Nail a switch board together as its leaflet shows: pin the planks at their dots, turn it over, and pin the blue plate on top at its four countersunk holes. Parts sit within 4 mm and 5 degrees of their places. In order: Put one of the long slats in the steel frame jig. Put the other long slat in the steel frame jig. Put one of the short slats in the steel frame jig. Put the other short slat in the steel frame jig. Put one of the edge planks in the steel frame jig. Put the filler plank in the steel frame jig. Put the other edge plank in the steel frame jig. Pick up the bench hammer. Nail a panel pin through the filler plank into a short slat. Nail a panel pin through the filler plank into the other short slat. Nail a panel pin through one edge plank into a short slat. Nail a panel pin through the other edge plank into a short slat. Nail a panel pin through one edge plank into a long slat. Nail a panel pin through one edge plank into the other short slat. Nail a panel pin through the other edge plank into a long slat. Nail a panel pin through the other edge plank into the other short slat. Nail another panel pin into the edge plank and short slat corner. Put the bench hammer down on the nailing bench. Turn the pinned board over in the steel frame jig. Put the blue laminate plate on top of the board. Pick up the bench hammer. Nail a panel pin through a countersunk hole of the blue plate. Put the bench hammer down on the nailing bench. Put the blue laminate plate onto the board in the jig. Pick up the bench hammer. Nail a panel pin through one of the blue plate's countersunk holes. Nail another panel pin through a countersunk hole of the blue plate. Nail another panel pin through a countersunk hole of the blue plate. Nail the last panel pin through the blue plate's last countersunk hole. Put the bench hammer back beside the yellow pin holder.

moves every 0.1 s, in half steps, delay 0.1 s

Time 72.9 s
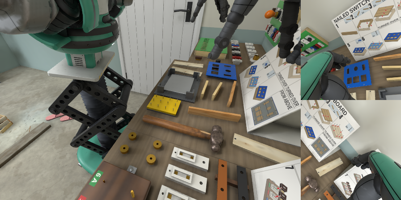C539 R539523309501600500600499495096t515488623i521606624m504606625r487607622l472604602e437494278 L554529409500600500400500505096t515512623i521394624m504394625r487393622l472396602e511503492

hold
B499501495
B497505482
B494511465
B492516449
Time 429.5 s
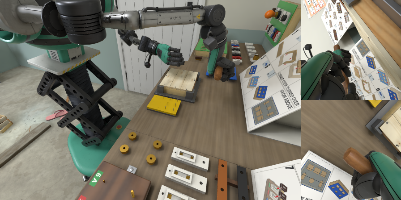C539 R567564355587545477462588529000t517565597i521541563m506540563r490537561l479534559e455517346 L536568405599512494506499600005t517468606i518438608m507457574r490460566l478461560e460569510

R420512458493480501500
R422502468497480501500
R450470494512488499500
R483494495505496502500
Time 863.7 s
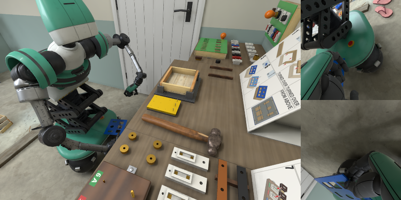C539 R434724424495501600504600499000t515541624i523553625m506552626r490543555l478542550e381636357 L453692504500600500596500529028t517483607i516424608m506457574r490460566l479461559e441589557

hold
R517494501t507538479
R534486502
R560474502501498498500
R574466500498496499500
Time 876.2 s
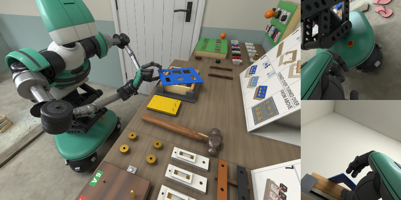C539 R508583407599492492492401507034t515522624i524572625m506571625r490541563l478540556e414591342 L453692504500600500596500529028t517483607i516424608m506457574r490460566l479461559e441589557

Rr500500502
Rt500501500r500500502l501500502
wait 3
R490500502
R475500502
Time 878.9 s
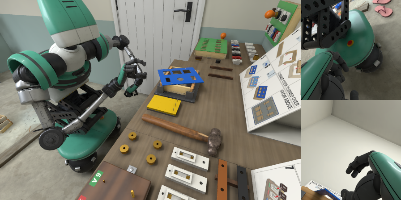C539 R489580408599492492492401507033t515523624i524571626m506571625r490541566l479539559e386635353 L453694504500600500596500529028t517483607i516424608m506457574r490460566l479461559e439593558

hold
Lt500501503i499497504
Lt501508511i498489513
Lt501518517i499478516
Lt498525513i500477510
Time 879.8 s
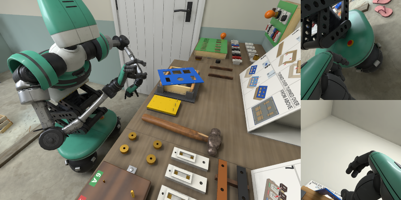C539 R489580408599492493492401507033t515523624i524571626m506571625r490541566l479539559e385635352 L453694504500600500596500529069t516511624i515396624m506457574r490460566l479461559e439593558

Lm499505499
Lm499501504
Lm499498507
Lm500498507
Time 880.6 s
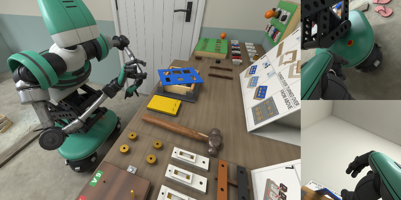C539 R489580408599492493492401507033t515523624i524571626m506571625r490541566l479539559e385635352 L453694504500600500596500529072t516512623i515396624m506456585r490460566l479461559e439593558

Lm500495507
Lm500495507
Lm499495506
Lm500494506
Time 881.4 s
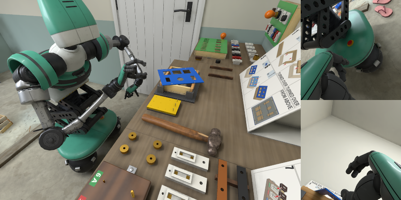C539 R489580408599492493492401507033t515523624i524571626m506571625r490541566l479539559e385635352 L453694504500600500596500529078t516512623i516396624m505443602r490460566l479461559e439593558

Re485524529 Lm500492505
R498506499499500502500e479522528 L499504502502500496500m500492505
R497528492501498507500 L495522507506500485500m500491504
R496558485504496515500 L488540512509500474500m500491504
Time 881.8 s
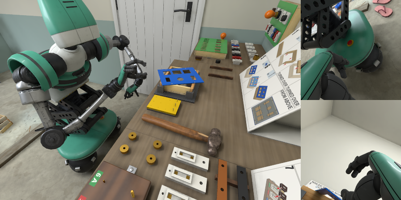C539 R489581408599492493493401507033t515523624i524571626m506571625r490541566l479539559e383639357 L453694505501600501596499529083t516512623i516396624m505433609r490460566l479461559e439593558

R495586481506494522500 L485550515511500465500m500491503
R494602478507494525500 L484552517512500464500m500490503
R493608477506494527500 L483554519512502462500m500490503
R493608475506492527500 L484556517512502462500m500490502
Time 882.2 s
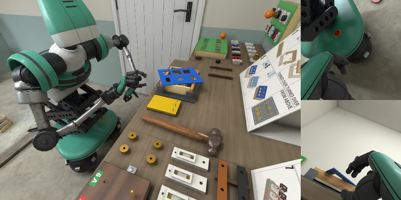C539 R488596405600506496506400504033t515523624i524571626m506571625r490541566l479539559e374639354 L451704508522597508593477528089t516512623i516395624m505422613r490460566l479461559e438592558

R492606474503490528500 L484556517512502462500m500490502
R488600473500486530500e461474459 L484558517512500462500m500489501
R484582471497482531500e464462447 L484558517512500462500m500489501
R481564470493478532500 L486558518512502462500m500490500
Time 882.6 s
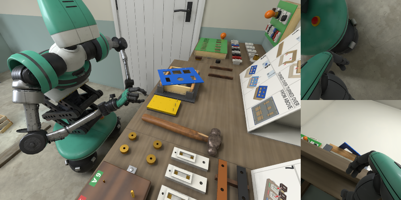C539 R486619400597525503525403502033t515523624i524571626m506571625r490541566l479539559e364636348 L449715512546587516584451524095t516512623i516396624m504408616r490460566l479461559e433598559

R478550471489476530500 L484562517512502462500m500493501
R475544472489474530500 L484566517511500465500m500495501
R475542472490474528500 L483568514508500473500m500496501
R477542473488474527500 L482568512506500481500m500496501
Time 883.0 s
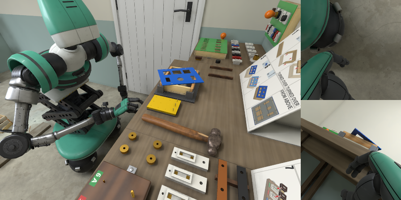C539 R482631394588545516543411514033t515523624i524571626m506571625r490541566l479539559e358626337 L447727515567571521569430519096t516512623i516396624m504398617r490460566l479461559e423610557

R477544473487474529500 L482570507m500496501
R480542471487474529500 L481570503502498496500m500496501
R479542473490474528500 L485570500500498500500m501496501
R479542473490474528500e482504505 L483568499498496504500m501496501
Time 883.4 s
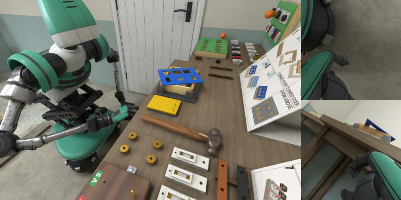C539 R477640389573563527556423530033t515523624i524571626m506571625r490541566l479539559e355616330 L444741516573564523562424517096t516512623i516396624m504393619r490460566l479461559e415622551

R477544473489474530500e491504505 L485568500m500496501
R479544473487474529500 L483568499498498505500m500496501
R478548480488474527500 L483568499498498505500m500496500
R478556490486476527500 L483568499498496505500m500496500
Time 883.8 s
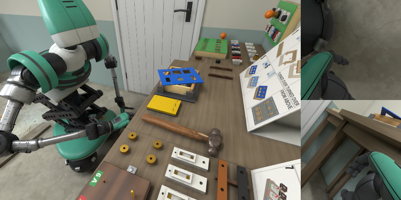C539 R472650384553578533563438546033t515523624i524571626m506571625r490541566l479539559e353616331 L440755516571566524563425519096t516512623i515396624m504387620r490460566l479461559e411631543

R476572516485476524500 L483568499m500496500
R475586537482478521500 L483562499498498504500m500496500
R472592553482482516500 L487550499498498504500m500496500
R474590559483484514500 L492536499498498504500m500496500
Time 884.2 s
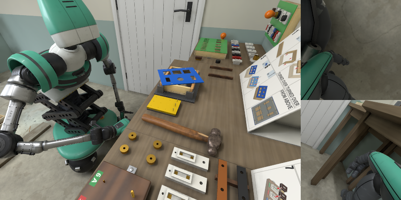C539 R466665386534589531564454562033t515523624i524571626m506571625r490541566l479539559e358618331 L437769516569568525565427521096t516512623i515396624m504382620r490460566l479461559e409640531

R475590563484484512500 L496518500m500497500
R476592564484484512500 Lm500497500
R475592563482484512500 Lm500496500
R475590561483484510500
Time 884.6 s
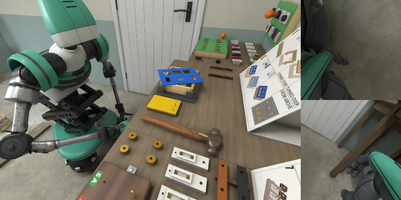C539 R461684398522595524560468574033t515523624i524571626m506571625r490541566l479539559e364624336 L436774516568569525566428522096t516512623i515396624m504378620r490460566l479461559e410642526

R475590561483486510500 L500500500m500496499
R476592564484486512500 Lm500496499
R476592564484484512500 Lm500496499
R477590562484484512500 Lm500496499
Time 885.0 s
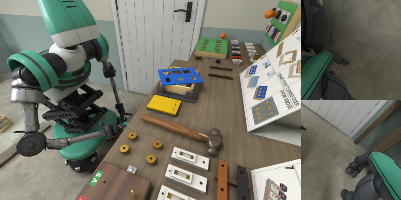C539 R456703411512598514554482583033t515523624i524571626m506571625r490541566l479539559e370633344 L436774516568569525566428522096t516512623i515396624m504372619r490460566l479461559e410642526

R478584556484486511500 Lm500496499
R480574550485488509500
R483556538489490506500e527516538
R489536526492494503500
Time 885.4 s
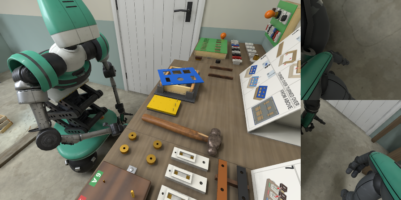C539 R451721422502600504546495589033t515523624i524571626m506571625r490541566l479539559e377640356 L436774516568569525566428522096t516512623i515396624m504367618r490460566l479461559e410642526

R495516511
R498506505
hold
hold
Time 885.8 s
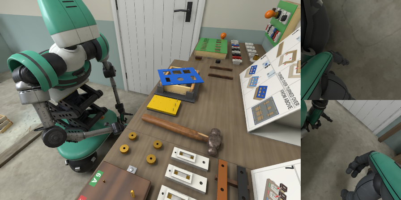C539 R450726425501600500543499590033t515523624i524571626m506571625r490541566l479539559e380641359 L436774516568569525566428522096t516512623i515396624m504367618r490460566l479461559e410642526

Lm500503501
Lm500507504
Lm500507503
Lm500506503
Lm500504501
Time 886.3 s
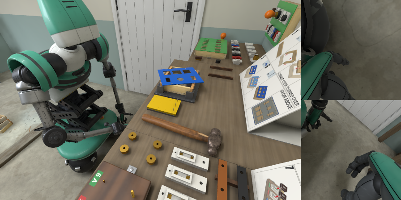C539 R450726425501600501543499590033t515523624i524571626m506571625r490541566l479539559e380641359 L436774516568569525566428522096t516512623i515396624m504374621r490460566l479461559e410642526

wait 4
B501501498
B503503491
B507505481
B512508470
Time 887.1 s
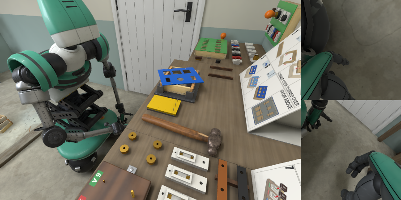C539 R450726425501600501544499590033t515523624i524571626m506571625r490541566l479539559e379641359 L437774516568569524566428521096t516512623i515396624m504377622r490460566l479461559e411642526

B516511460
B519514451
B523517442
B526519434
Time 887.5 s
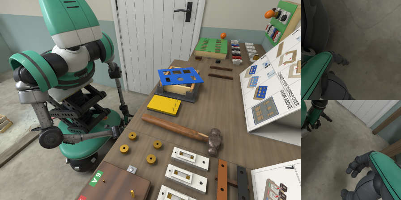C539 R453726416501600501553499584033t515523624i524571626m506571625r490541566l479539559e376641358 L450774508570569517568428514096t516512623i515396624m504377622r490460566l479461559e425643521

B529520428
B531521423
B534522418
B535523414
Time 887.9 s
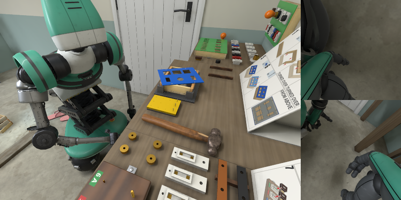C539 R457726399501600500569499572033t515523624i524571626m506571625r490541566l479539559e370641358 L471774490572569503569428500096t516512623i515396624m504377622r490460566l479461559e450642507

B536523413
B535524413
B535523414
B533523416
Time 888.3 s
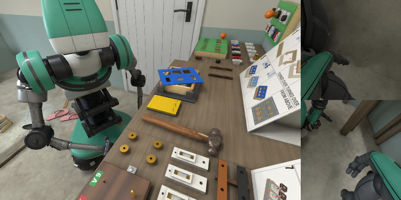C539 R457726378501600500584499554033t515523624i524571626m506571625r490541566l479539559e362641359 L493774462571569486567428484096t516512623i515396624m504377622r490460566l479461559e476642485

B532521420
B530520426
B528519432
B524517439
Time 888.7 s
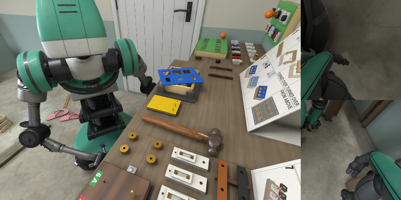C539 R452726359501600500594499533033t515523624i524571626m506571625r490541566l479539559e356641361 L506774433566569470562428469096t516512623i515396624m504377622r490460566l479461559e494642458

B521515448
B517512457
B513510467
B509507477
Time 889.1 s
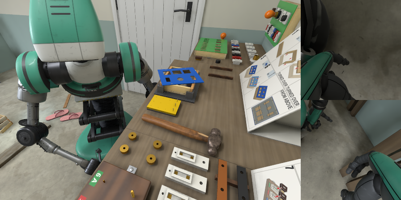C539 R446726347501600500598499518033t515523624i524571626m506571625r490541566l479539559e352641364 L511774412560569461557428460096t516512623i515396624m504377622r490460566l479461559e504642438

B505504488
hold
hold
hold
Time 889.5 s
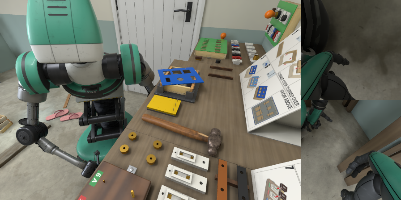C539 R444726343501600500599499514033t515523624i524571626m506571625r490541566l479539559e351641365 L512774405558569458555428457096t516512623i515396624m504377622r490460566l479461559e506643433

hold
L499502493498500505500
L497504486495500511500
L499506482494502515500
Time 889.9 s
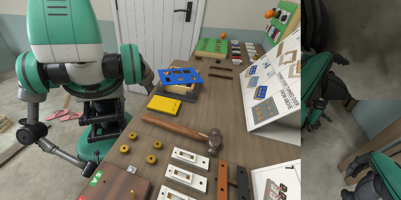C539 R444726343501600500599499514033t515523624i524571626m506571625r490541566l479539559e351641365 L512774405557570457556429458096t516512623i515396624m504377622r490460566l479461559e506642432

L499506482494502515500
L499506482492502514500
L500506485493500512500
L500504491
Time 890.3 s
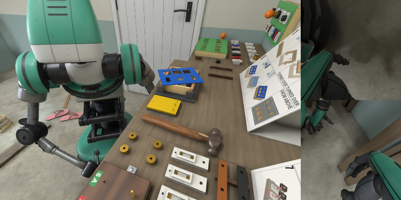C539 R444726343501600500599499514033t515523624i524571626m506571625r490541566l479539559e351641365 L511776401549573453563433461096t516512623i515396624m504377622r490460566l479461559e508642430

L500500496
hold
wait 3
Li502498500m500503501
Li505498500m501508502
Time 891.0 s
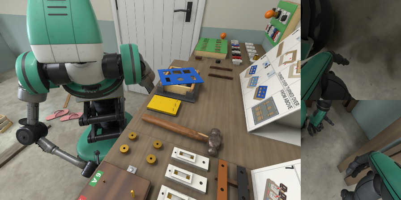C539 R444726343501600500599499514033t515523624i524571626m506571625r490541566l479539559e351641365 L511776400548574452564433462096t516512623i515396624m504377622r490460566l479461559e508642428

Li507499500m502513503
Li506500500m502513502
Lm501509501
hold
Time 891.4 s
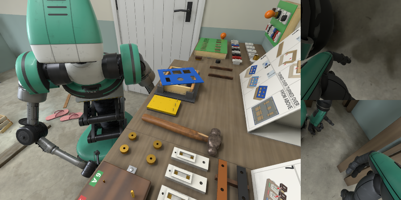C539 R444726343501600500599499514033t515523624i524571626m506571625r490541566l479539559e351641365 L511776400548574452564433462096t516512623i523395624m506391625r490460566l479461559e508642428

hold
hold
Li497503501
hold
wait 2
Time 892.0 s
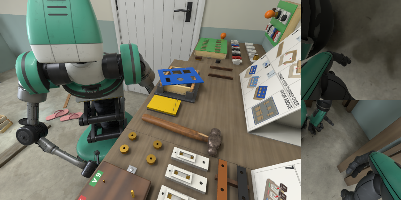C539 R444726343501600500599499514033t515523624i524571626m506571625r490541566l479539559e351641365 L511776400548574452564433462096t516512623i521397625m506393625r490460566l479461559e508642428

Li500499500
hold
Li500498500
Li500498499
hold
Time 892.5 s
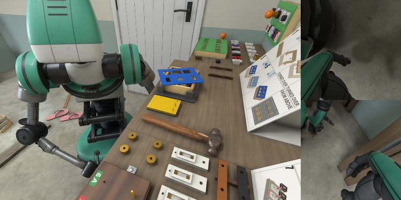C539 R444726343501600500599499514033t515523624i524571626m506571625r490541566l479539559e351641365 L511776400548574452564433462096t516512623i521396625m506393625r490460566l479461559e508642428

hold
L497502501502498496500i503497499
L496504500503496493500i503496499
L493504501505496489500
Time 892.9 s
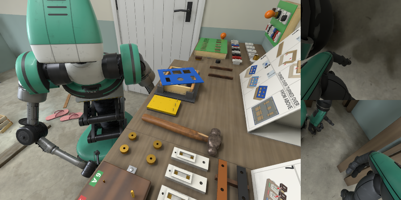C539 R444726343501600500599499514033t515523624i524571626m506571625r490541566l479539559e351641365 L511776400549573453564433462096t516512623i521398625m506393625r490460566l479461559e508643428

L493504501506496487500
L492504503506496487500
L495506502505494489500
L496508500503496493500
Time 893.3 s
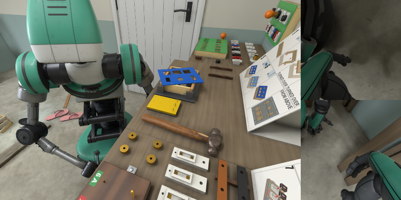C539 R444726343501600500599499514033t515523624i524571626m506571625r490541566l479539559e351641365 L510777401556571457559429461096t516512623i524394624m506393625r490460566l479461559e503645428

L496512498502498495500
hold
hold
hold
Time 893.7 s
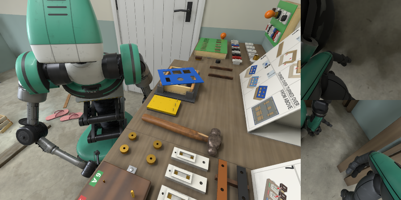C539 R444726343501600500599499514033t515523624i524571626m506571625r490541566l479539559e351641365 L509779401560569459557428461096t516512623i524394624m506393625r490460566l479461559e498647426

hold
L500504500
L500506500
L500508500
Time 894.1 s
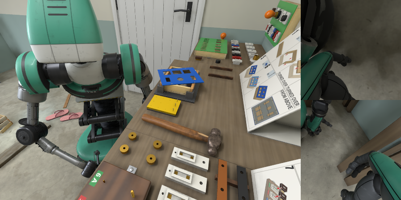C539 R444726343501600500599499514033t515523624i524571626m506571625r490541566l479539559e351641365 L509780401560569459557428461096t516512623i524394624m506393625r490460566l479461559e498647426

L500508500
L500508500
L497506501
hold
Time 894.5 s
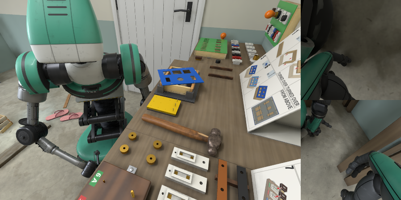C539 R444726343501600500599499514033t515523624i524571626m506571625r490541566l479539559e351641365 L509781401560569459557428461096t516512623i524394624m506393625r490460566l479461559e495648423

hold
hold
hold
L501502498
L503506499
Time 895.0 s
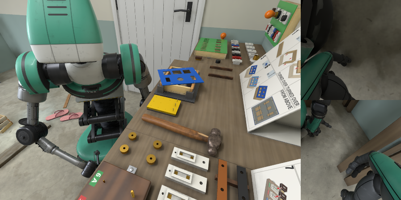C539 R444726343501600500599499514033t515523624i524571626m506571625r490541566l479539559e351641365 L509782401560569459557428461096t516512623i524394624m506393625r490460566l479461559e494648422

L501506498
L502506501
L500506500
L500506500
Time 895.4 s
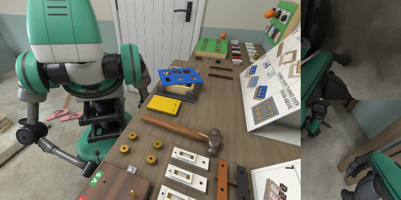C539 R444726343501600500599499514033t515523624i524571626m506571625r490541566l479539559e351641365 L510783401560569459557428461096t516512623i524394624m506393625r490460566l479461559e491649419

hold
hold
hold
Li498497499
hold
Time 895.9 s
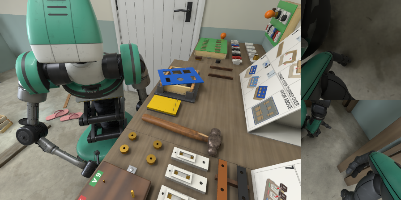C539 R444726343501600500599499514033t515523624i524571626m506571625r490541566l479539559e351641365 L510784401560569459557428461096t516512623i524394624m506393625r490460566l479461559e489649416

hold
hold
hold
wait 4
L500498500
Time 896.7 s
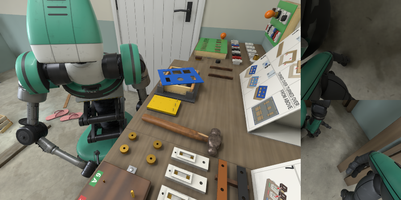C539 R444726343501600500599499514033t515523624i524571626m506571625r490541566l479539559e351641365 L510784401560569459557428461096t516512623i522392623m506393625r490460566l479461559e489649416

L500496500
L500494500
hold
L497496501
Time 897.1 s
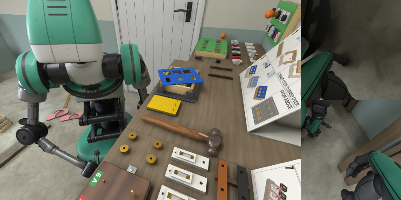C539 R444726343501600500599499514033t515523624i524571626m506571625r490541566l479539559e351641365 L510783401560569459557428461096t516512623i522392623m506393625r490460566l479461559e491649418

L499496502
L500496500
hold
hold
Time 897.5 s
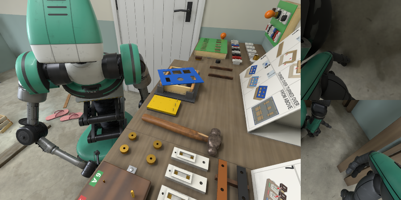C539 R444726343501600500599499514033t515523624i524571626m506571625r490541566l479539559e351641365 L509782401560569459557428461096t516512623i522392623m506393625r490460566l479461559e492649420

hold
L500500500
L500502500
L500504500
hold
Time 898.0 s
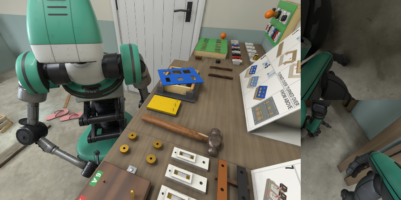C539 R444726343501600500599499514033t515523624i524571626m506571625r490541566l479539559e351641365 L510783401560569459557428461096t516512623i522392623m506393625r490460566l479461559e492649420

L500502500
L502502501
L500502500
hold
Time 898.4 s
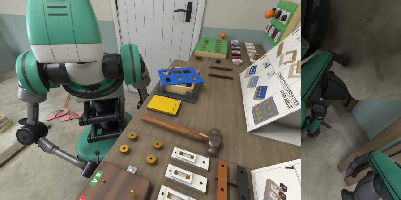C539 R444726343501600500599499514033t515523624i524571626m506571625r490541566l479539559e351641365 L510783401560569459557428461096t516512623i522392623m506393625r490460566l479461559e490649418

hold
L500500500
hold
hold
